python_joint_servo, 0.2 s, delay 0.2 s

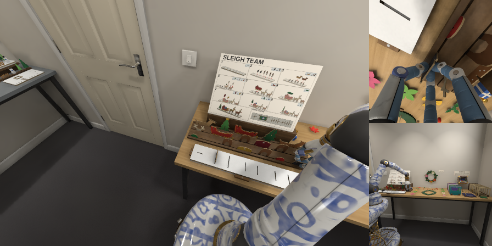R joints 22 23 -16 102 8 56 -38, 431 -254 37, 0 0 -100, 100 -5 0, 4, tips 0 -12 147, 8 5 148, -8 5 148. Torso joints 402. Base. Head 16 48. Camera 16 173 605, 65 19 -74, 28 -96 0
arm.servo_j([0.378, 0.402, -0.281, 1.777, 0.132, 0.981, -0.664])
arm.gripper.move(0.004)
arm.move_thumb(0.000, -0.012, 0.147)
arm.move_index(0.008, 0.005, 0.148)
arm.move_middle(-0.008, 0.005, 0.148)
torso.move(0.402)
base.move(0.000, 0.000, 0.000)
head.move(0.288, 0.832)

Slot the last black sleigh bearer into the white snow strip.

arm.servo_j([0.377, 0.376, -0.279, 1.764, 0.127, 1.019, -0.671])
arm.gripper.move(0.000)
arm.move_thumb(0.000, -0.001, 0.142)
arm.move_index(-0.003, -0.002, 0.140)
arm.move_middle(0.003, -0.002, 0.139)
